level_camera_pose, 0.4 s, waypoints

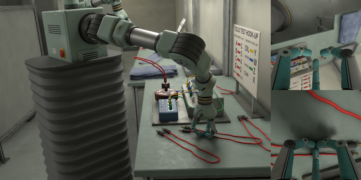R 252 561 1089, 0 100 0, -46 0 89, 5, tips 0 -11 132, 8 4 131, -10 5 132. L -79 181 1774, 18 97 19, -28 -13 95, 25, tips 0 21 133, 18 -11 133, -18 -10 132. Base. Camera 561, -2 29 96, 100 8 0
R563640522500600500454500589005t500500500i500500500m500500500 L480545693518597519472487595025t500500500i500500500m500500500 B500500500

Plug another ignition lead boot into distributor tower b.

R568635516500600500444500583000t500509494i489494492m512493491 L480545693518597519472487595026t500501500
